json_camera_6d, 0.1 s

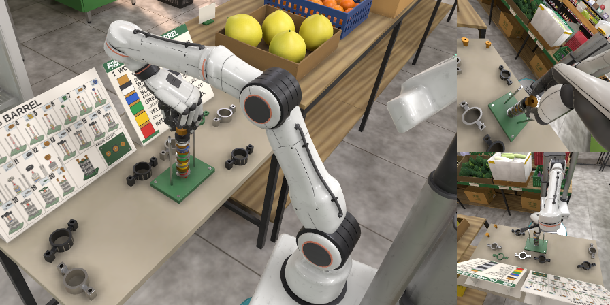R -133 -73 1183, -5 73 68, 98 16 -10, 15, tips 21 41 176, 22 90 178, 10 64 89, -14 60 80, -31 60 72. Base. Camera 959, 6 -74 -67
{"arm": {"position": [-0.133, -0.073, 1.183], "rotation": [0.180, -0.660, 0.730, 0.982, 0.162, -0.096], "gripper": 0.015, "thumb": [0.021, 0.041, 0.176], "index": [0.022, 0.090, 0.178], "middle": [0.010, 0.064, 0.089], "ring": [-0.014, 0.060, 0.080], "little": [-0.031, 0.060, 0.072]}, "base": [0.000, 0.000, 0.000]}

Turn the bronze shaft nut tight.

{"arm": {"position": [-0.133, -0.073, 1.182], "rotation": [0.205, -0.650, 0.732, 0.977, 0.181, -0.112], "gripper": 0.000, "thumb": [0.024, 0.065, 0.169], "index": [0.026, 0.065, 0.169], "middle": [0.010, 0.065, 0.089], "ring": [-0.014, 0.060, 0.080], "little": [-0.030, 0.059, 0.072]}, "base": [0.000, 0.000, 0.000]}
